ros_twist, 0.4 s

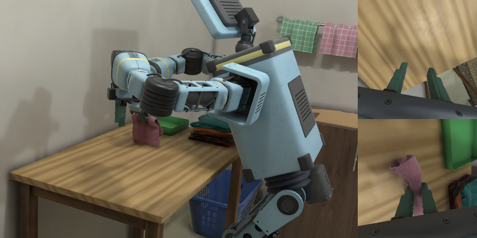R 511 -11 921, 0 -52 -86, 0 -86 52, 16. L 417 367 1012, 0 0 -100, -71 71 0, 39. Base. Camera -375 1755 1461, 37 -89 -26, -91 -40 8

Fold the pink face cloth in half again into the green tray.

right_twist: {linear: {x: 0.016, y: -0.080, z: 0.093}, angular: {x: -0.16, y: 0.01, z: 0.01}}
right_gripper: {position: 0.010}
left_twist: {linear: {x: 0.000, y: 0.000, z: 0.000}, angular: {x: 0.00, y: 0.00, z: 0.00}}
left_gripper: {position: 0.039}
cmd_vel: {linear: {x: 0.000, y: 0.000}, angular: {z: 0.000}}
